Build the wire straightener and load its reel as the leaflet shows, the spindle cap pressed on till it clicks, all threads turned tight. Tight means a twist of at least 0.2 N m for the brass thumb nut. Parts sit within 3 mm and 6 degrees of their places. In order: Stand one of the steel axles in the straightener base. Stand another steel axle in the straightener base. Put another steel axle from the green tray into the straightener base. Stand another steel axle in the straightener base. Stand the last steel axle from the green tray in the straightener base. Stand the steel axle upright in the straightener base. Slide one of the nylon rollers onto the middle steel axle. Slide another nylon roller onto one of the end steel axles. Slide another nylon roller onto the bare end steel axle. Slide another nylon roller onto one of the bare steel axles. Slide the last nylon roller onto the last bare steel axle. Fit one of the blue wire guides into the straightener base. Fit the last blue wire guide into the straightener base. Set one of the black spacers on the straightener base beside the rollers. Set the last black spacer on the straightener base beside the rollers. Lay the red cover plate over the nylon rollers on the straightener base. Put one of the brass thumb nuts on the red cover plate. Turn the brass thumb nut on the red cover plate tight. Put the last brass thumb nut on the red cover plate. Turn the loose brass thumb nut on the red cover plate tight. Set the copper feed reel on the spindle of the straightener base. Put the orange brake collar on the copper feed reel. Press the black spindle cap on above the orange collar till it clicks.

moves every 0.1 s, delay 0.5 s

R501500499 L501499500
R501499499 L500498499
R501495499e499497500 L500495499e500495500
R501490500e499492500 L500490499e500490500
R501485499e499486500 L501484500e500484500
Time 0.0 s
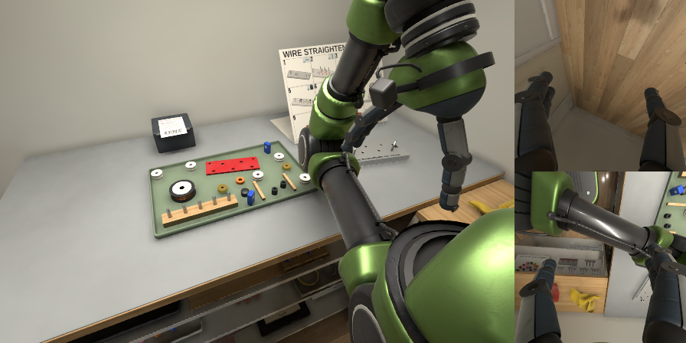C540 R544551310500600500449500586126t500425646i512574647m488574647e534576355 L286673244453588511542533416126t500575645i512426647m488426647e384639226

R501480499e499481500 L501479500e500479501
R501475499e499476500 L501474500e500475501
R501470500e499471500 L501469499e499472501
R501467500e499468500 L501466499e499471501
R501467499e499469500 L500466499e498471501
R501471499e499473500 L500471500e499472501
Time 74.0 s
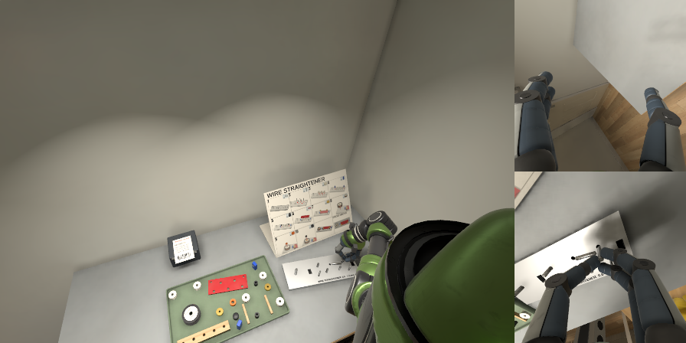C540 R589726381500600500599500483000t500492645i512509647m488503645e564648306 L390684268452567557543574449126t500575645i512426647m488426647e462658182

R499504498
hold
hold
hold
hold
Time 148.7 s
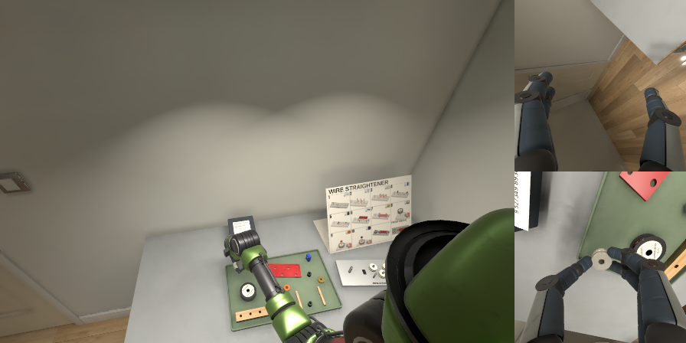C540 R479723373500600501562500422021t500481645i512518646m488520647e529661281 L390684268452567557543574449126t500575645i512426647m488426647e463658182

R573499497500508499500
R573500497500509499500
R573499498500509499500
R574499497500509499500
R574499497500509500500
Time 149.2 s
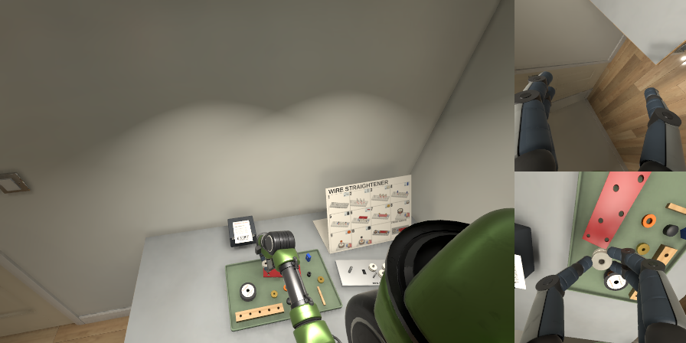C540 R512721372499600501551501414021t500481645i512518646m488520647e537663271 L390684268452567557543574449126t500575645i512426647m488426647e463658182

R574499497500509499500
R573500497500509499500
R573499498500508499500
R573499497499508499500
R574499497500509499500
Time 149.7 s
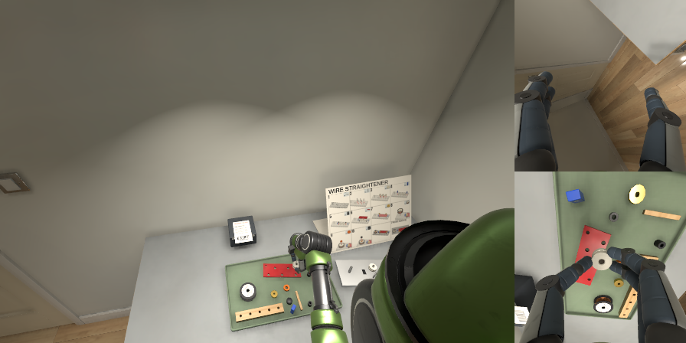C540 R539720371500600501540501408021t500481645i512518646m488520647e539663269 L390684268452567557543574449126t500575645i512426647m488426647e463658183

R573499497500509499500
R573499497500509500500
R573499497500509500500
R574499497500509499500
R573499497500509499500
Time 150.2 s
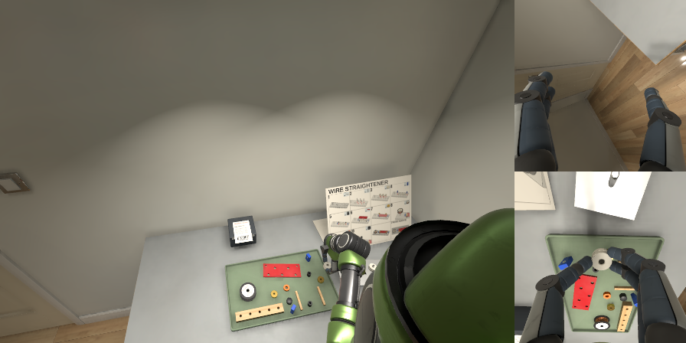C540 R570721370500600500529501404021t500481645i512518646m488520647e543662273 L390684268452567557543574449126t500575645i512426647m488426647e463658183

R573498497500509499500
R572499497500509499500
R571501497500508499500
R562506497500507499500
R550512497500506499500
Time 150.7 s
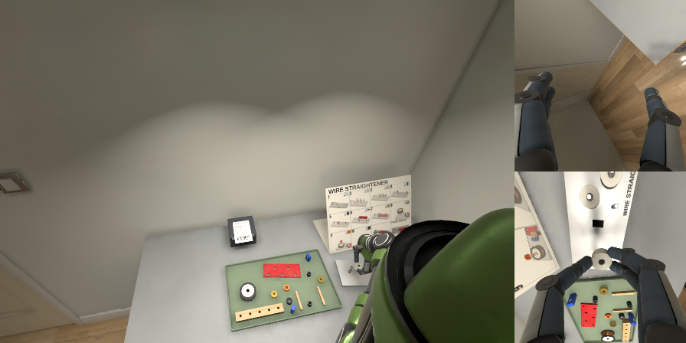C540 R603721369499600500515500401021t500481645i512518646m488520647e556659284 L390684268452567557543574449126t500575645i512426647m488426647e462658182

R533514498
hold
hold
hold
R499499498
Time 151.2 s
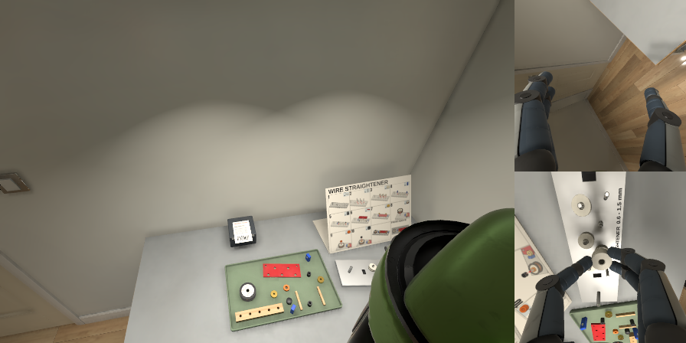C540 R630722368500600500504500400021t500481645i512518646m488520647e569652292 L390684268452567557543574449126t500575645i512426647m488426647e462658182

hold
hold
R500499499
R501500500
R501501500
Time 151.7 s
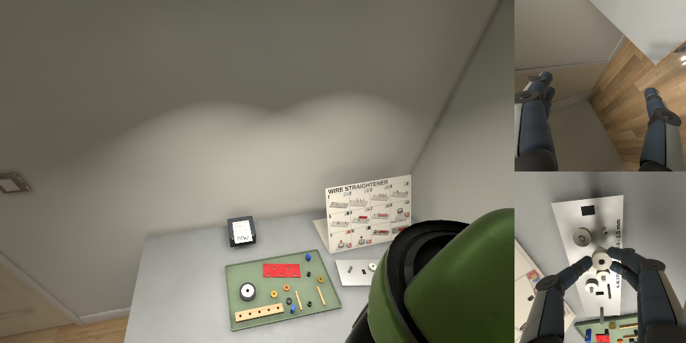C540 R638725368500600500500500400021t500481645i512518646m488520647e575648295 L390684268452567557543574449126t500575645i512426647m488426647e462658182

R501503500
R499505499
R498508499
R498513499
R499517499t500508498m500492497
R500517499
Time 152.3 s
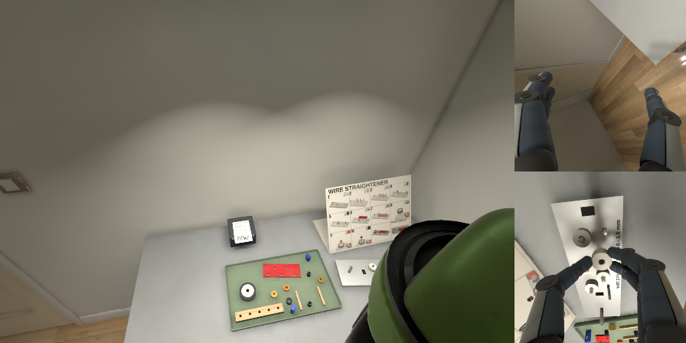C540 R639726368500600500501500400021t500481645i512518646m488520647e576648295 L390684268452567557543574449126t500575645i512426647m488426647e462658182

R500513499
hold
hold
hold
hold
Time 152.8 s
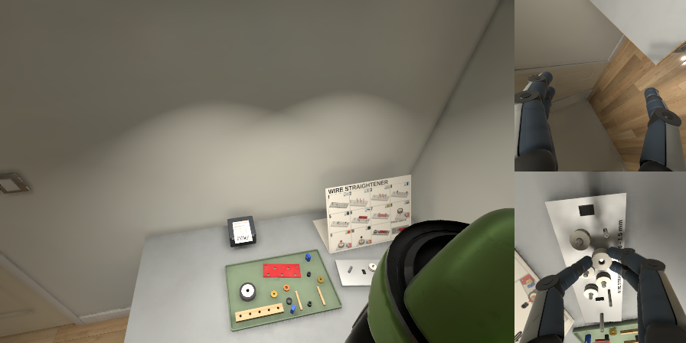C540 R638731368500600500501500400021t500481645i512518646m488520647e577647297 L390684268452567557543574449126t500575645i512426647m488426647e462658183

hold
Rt500504499i500497499m500496499
Rt500499500i500499500m500499500
Rt500498500i500502500m500501500
Rt500497500i500503500m500503500
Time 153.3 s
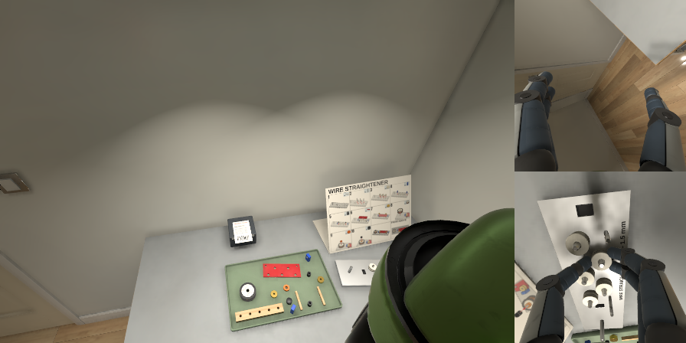C540 R639734368500600500501500400021t500481646i512518646m488519646e578646297 L390684268452567557543574449126t500575645i512426647m488426647e462658183

Rt500497500i500504500m500504500
hold
Rt500498500m500501500
Ri500501500
R499493499
R499482499
R493471501500499500500t500502500i500499500m500498500
R481465503500497500500
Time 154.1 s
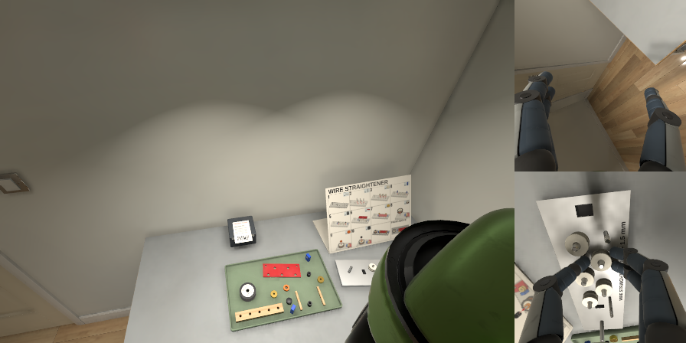C540 R638734368500600500501500400030t500476646i512522647m488524646e578646297 L390684268452567557543574449126t500575645i512426647m488426647e462658182

R466469506500495500500m500499500
R451480509500492500500
R441491511500491500500
R436497513500490501500
R435499513500490501500
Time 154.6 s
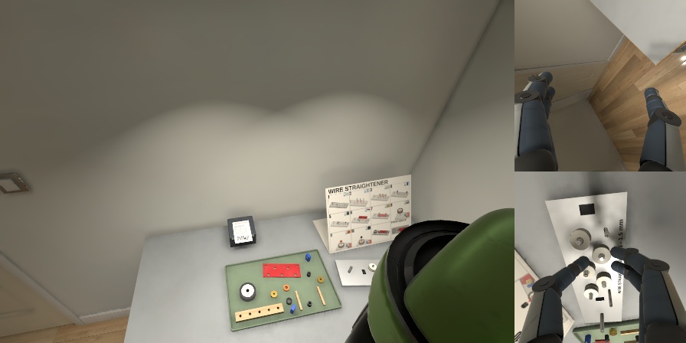C540 R637728369501600500501500400029t500476646i512522647m488523646e576648296 L390684268452567557543574449126t500575645i512426647m488426647e462658182

R435499513500489501500
R434500513500489500500
R434499513500489500500
R434499513500490501500
R435499512500490501500
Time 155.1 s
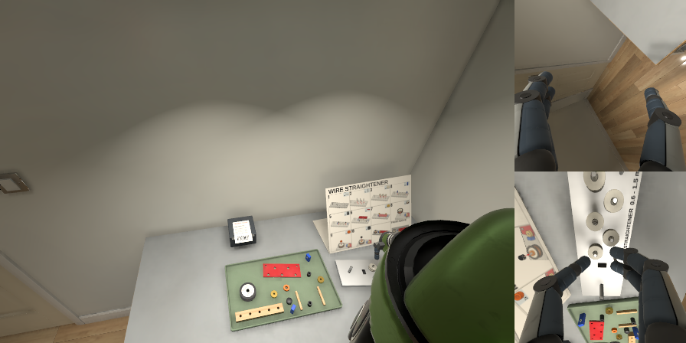C540 R614722374501600500514500401028t500477646i512522647m488522646e561655290 L390684268452567557543574449126t500575645i512426647m488426647e462658182

R435499513500490501500
R435499513500489501500
R435499513500490501500
R436500512501490501500
R443505511501491500500
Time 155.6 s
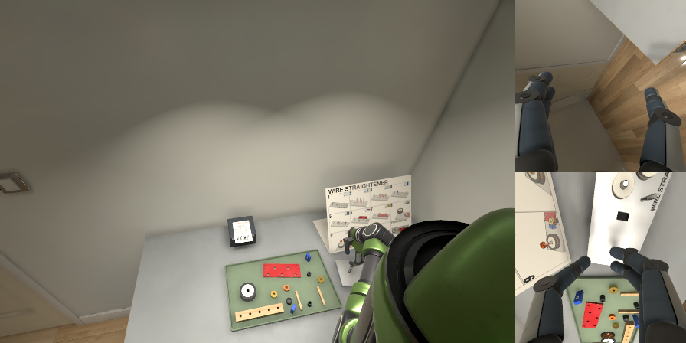C540 R587722380501600500529500404028t500477646i512522647m488522646e551659287 L390684268452567557543574449126t500575645i512426647m488426647e462658182

R456511508501493500500
R472513505500495500500
R486509502
R495504500500499501500
hold
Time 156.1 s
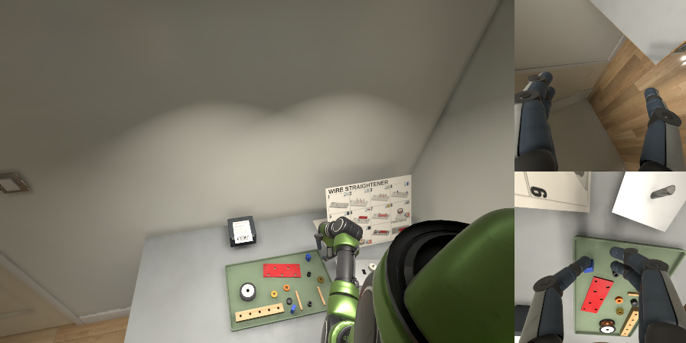C540 R562722385500600500541500409028t500477646i512522647m488522646e546659287 L390684268452567557543574449126t500575645i512426647m488426647e462658182

hold
hold
R499502499500498500500
R499506499500496500500
R499511499500496500500
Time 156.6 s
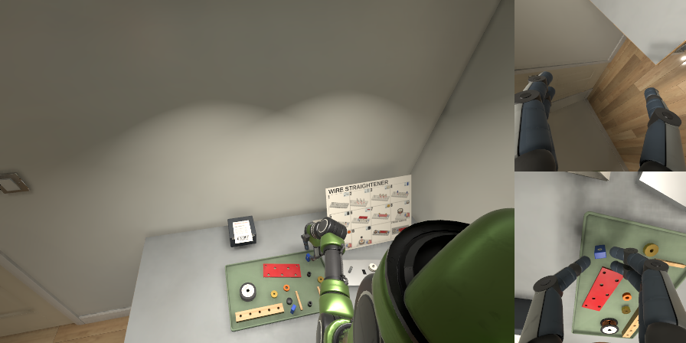C540 R553726387500600500547500411028t500477646i512522647m488522646e543659288 L390684268452567557543574449126t500575645i512426647m488426647e463658182

R499515499
R500515499
R500513499
R500508499
hold
hold
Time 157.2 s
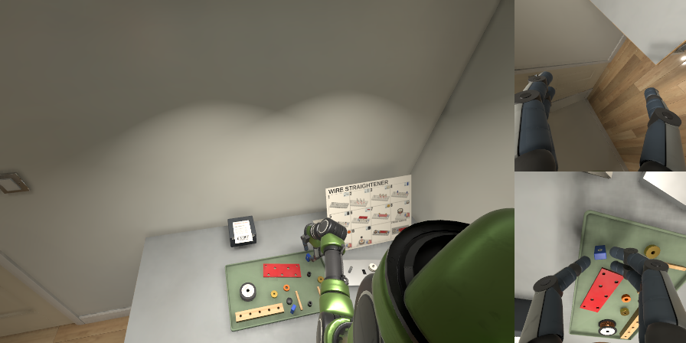C540 R553728387500600500549500413028t500477646i512522647m488522646e544659289 L390684268452567557543574449126t500575645i512426647m488426647e463658182

Rt500505500i500496500m500496500
Rt500506500i500495500m500495500
Rt500506500i500495500
Ri500495500m500495500
Rt500504498i500498499m500498499
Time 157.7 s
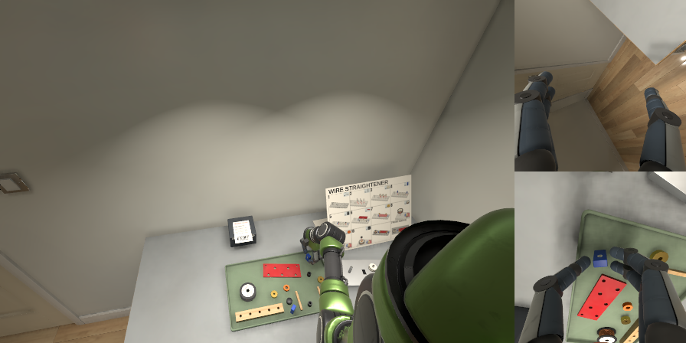C540 R553733387500600500550500413028t500477646i512522647m488522646e544659289 L390684268452567557543574449126t500575645i512426647m488426647e463658182

Rt500507497i500496498m500496498
Rt500505498i500498499m500497499
Rt500502499
Rm500495499
Rt500503499i500499500m500494498
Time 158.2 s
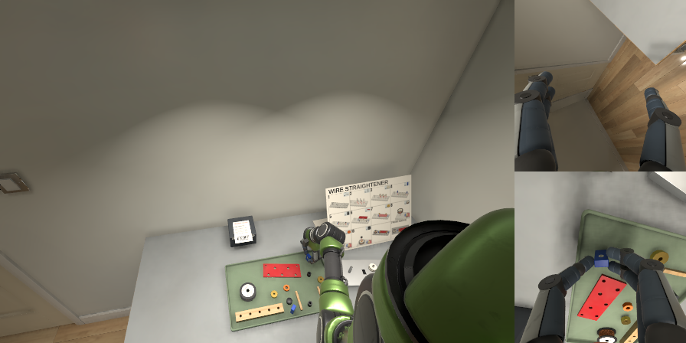C540 R553733387500600500550500413016t500483646i512516647m488517647e544659289 L390684268452567557543574449126t500575645i512426647m488426647e463658182

Rt500504499
Ri500499500
hold
R500493499i500498499m500494498
R501482499t500505498
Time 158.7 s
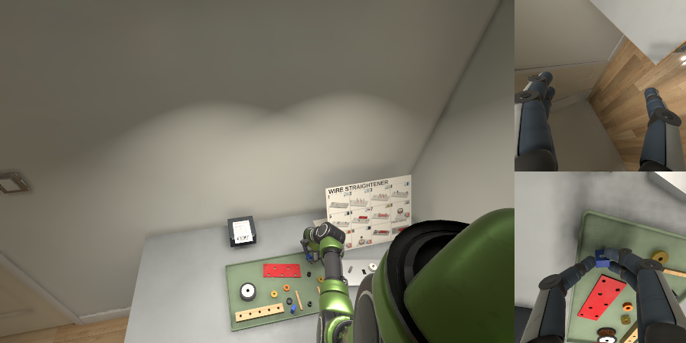C540 R553733387500600500550500413013t500485645i512514645m488517646e544659289 L390684268452567557543574449126t500575645i512426647m488426647e463658182

R506469497501501500500t500505499
R513461495500503500500i500499500m500493498
R525461491500507500500
R539468487500511500500t500506498i500499500m500492498
R552479484500514500500i500498500
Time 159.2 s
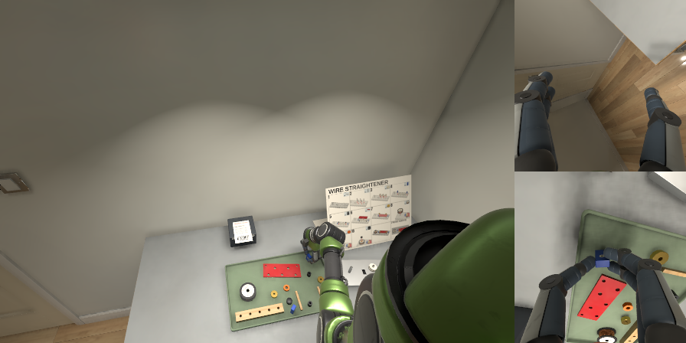C540 R553733387500600500550500413012t500486645i512513645m488517646e544659289 L390684268452567557543574449126t500575645i512426647m488426647e463658182

R560489482500516500500t500505498i500499500m500493498
R564495481499517500500t500504499i500500501m500494498
R565499480499518500500t500502499i500502500m500495498
R565500481500518500500
R565501481500518499500t500501500m500496499
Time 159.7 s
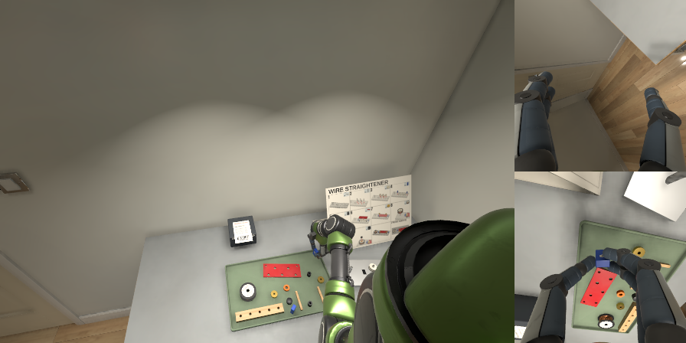C540 R562718385500600501542501409011t500486645i512512645m488517647e545660285 L390684268452567557543574449126t500575645i512426647m488426647e463658182

R561506482500516499500i500501501m500494499
R554515483500515499500t500504499i500499500m500493498
R541525486500511499500
R527530491500508499500i500499500m500495498
R514526495t500503499i500501500
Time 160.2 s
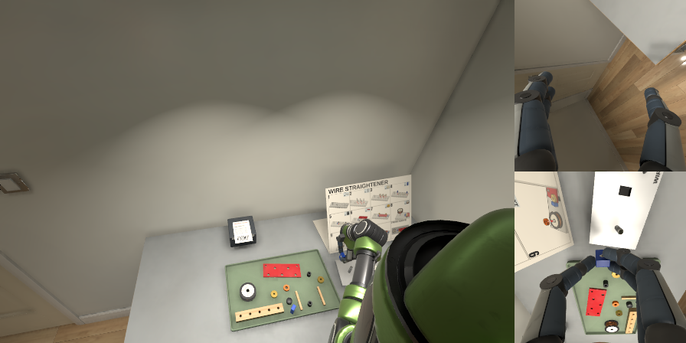C540 R586717378499600500521500402012t500486645i512512645m488518647e550660284 L390684268452567557543574449126t500575645i512426647m488426647e462658182

R505516497t500502500m500496499
Rm500497499
Rt500502499
Ri500501501
Rt500501499i500502501m500497499
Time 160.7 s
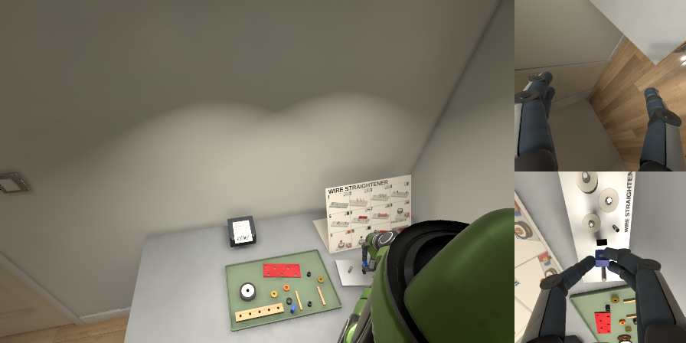C540 R607725372500600500501500400012t500485646i512512646m488517647e556658286 L390684268452567557543574449126t500575645i512426647m488426647e462658183

hold
R501499500500497502500t500502500i500499500m500496499
R503500500500494504500t500503499
R502502501500494505500t500504499m500495499
R500505500t500503499m500496499
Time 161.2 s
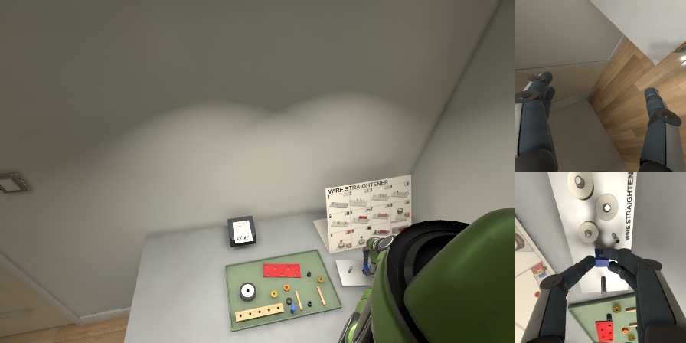C540 R608728371500600500500500400013t500485646i512514646m488517647e556658286 L390684268452567557543574449126t500575645i512426647m488426647e462658182

R498509499t500502499m500497499
R499510499500500500500
R499510499i500501500
R499509499t500501500m500497499
R499506499
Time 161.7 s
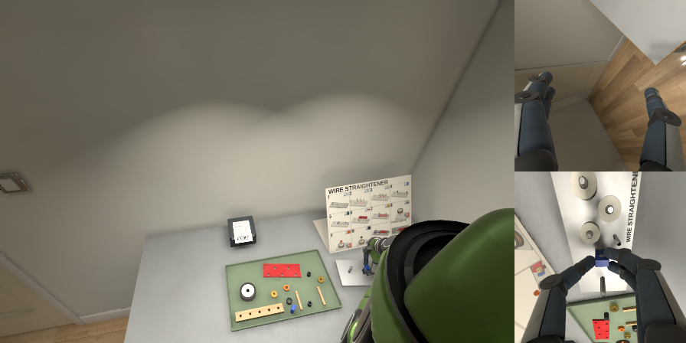C540 R608729372496600500505500400013t500485646i512514646m488517647e559657288 L390684268452567557543574449126t500575645i512426647m488426647e462658182

Rt500502500i500499500m500496499
Rm500496499
R500500499
Ri500501500m500497499
Rt500501499
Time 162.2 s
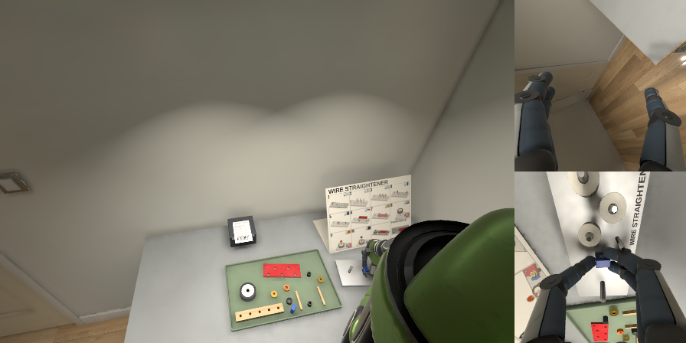C540 R608733372496600500506500400013t500485645i512514646m488518647e559656289 L390684268452567557543574449126t500575645i512426647m488426647e462658183

Rt500501500m500498500
Rt500500501i500499500m500499500
Rt500498500i500501500m500501500
Rt500497500i500503500m500503500
Rt500497499i500504500
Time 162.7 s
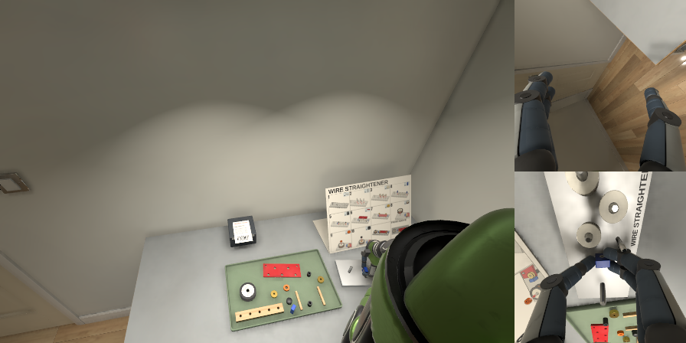C540 R608733372496600500506500400013t500485646i512513646m488517647e559656289 L390684268452567557543574449126t500575645i512426647m488426647e462658183

Rm500503500
Rt500497500m500499500
Rt500498500i500502501
R499492498
R498481498500499500500
